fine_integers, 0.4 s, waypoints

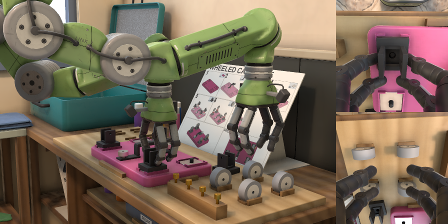R 547 -303 133, -1 0 -100, -100 2 1, 42, tips 18 -29 146, 18 29 147, -18 29 146, -18 -29 146. L 420 -100 78, 0 1 -100, 2 100 1, 30, tips 18 23 147, 18 -23 146, -18 -15 144, -18 14 144. Base. Camera -167 -1060 404, 53 83 -19, 84 -54 0
54690,-30266,13285,22017,-22382,-95,4184,1846,-2881,14634,1842,2903,14667,-1842,2923,14649,-1842,-2940,14640,42028,-10022,7770,240,31394,100,2976,1839,2310,14715,1842,-2266,14617,-1842,-1515,14429,-1842,1434,14449,0,0,0

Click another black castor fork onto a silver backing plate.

54600,-30268,13360,22068,-22305,-8,4195,1846,-2843,14638,1842,2869,14666,-1842,2888,14648,-1842,-2931,14637,41989,-10013,8197,197,31409,116,1414,1839,1799,14516,1842,-1382,14435,-1842,-1437,14405,-1842,1297,14426,-34,34,2
